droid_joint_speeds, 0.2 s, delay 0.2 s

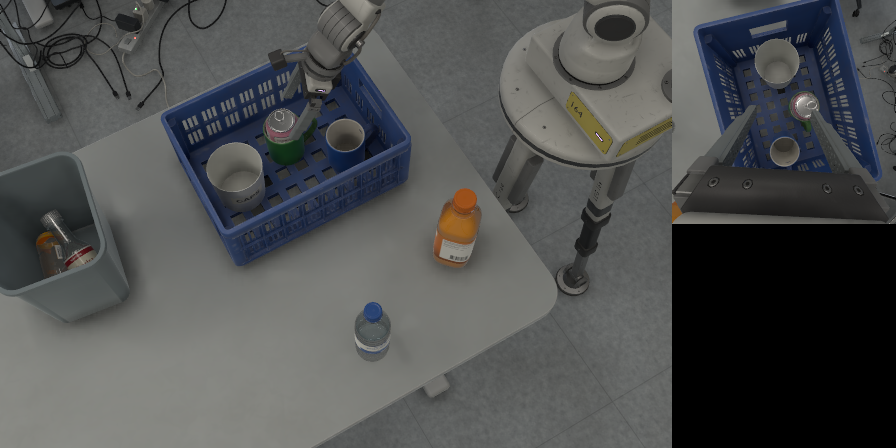R joints 40 33 28 107 138 -23 36, 556 -179 239, 39 -13 -91, -34 -94 -1, 80. Torso joints 330. Camera 820 557 1439, -17 -38 -91, -88 48 -4

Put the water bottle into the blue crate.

[-0.38, -0.11, 0.01, 0.15, -0.17, 0.14, 0.20, 0.00, 0.000]
